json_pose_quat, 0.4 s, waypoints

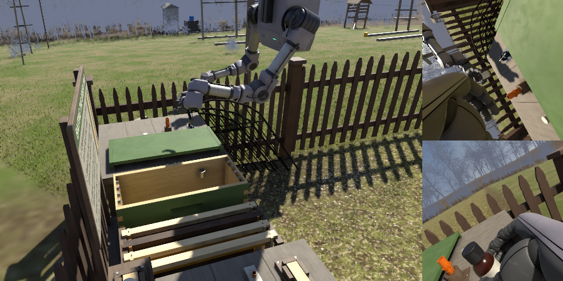R 471 -298 101, 44 80 -41, 89 -46 5, 26, tips 14 25 124, 22 65 126, 5 66 125, -11 40 61, -27 37 56. L 598 31 196, 71 -59 -40, 70 68 23, 34, tips 15 -22 124, 23 -72 126, 5 -71 125, -11 -40 67, -27 -37 60. Base. Camera 854 1430 783, -27 -84 -47, -95 31 -1
{"right": {"position": [0.471, -0.298, 0.101], "rotation": [0.264, -0.711, -0.446, -0.475], "gripper": 0.026, "thumb": [0.014, 0.025, 0.124], "index": [0.022, 0.065, 0.126], "middle": [0.005, 0.066, 0.125], "ring": [-0.011, 0.040, 0.061], "little": [-0.027, 0.037, 0.056]}, "left": {"position": [0.598, 0.031, 0.196], "rotation": [0.535, 0.380, 0.745, -0.120], "gripper": 0.034, "thumb": [0.015, -0.022, 0.124], "index": [0.023, -0.072, 0.126], "middle": [0.005, -0.071, 0.125], "ring": [-0.011, -0.040, 0.067], "little": [-0.027, -0.037, 0.060]}, "base": [0.000, 0.000, 0.000]}

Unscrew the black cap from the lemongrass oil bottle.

{"right": {"position": [0.495, -0.272, 0.156], "rotation": [0.181, -0.710, -0.546, -0.406], "gripper": 0.012, "thumb": [0.020, 0.063, 0.108], "index": [0.020, 0.043, 0.117], "middle": [0.005, 0.047, 0.116], "ring": [-0.011, 0.041, 0.058], "little": [-0.027, 0.038, 0.053]}, "left": {"position": [0.599, 0.032, 0.196], "rotation": [0.535, 0.380, 0.745, -0.119], "thumb": [0.015, -0.023, 0.124], "index": [0.023, -0.071, 0.126]}}
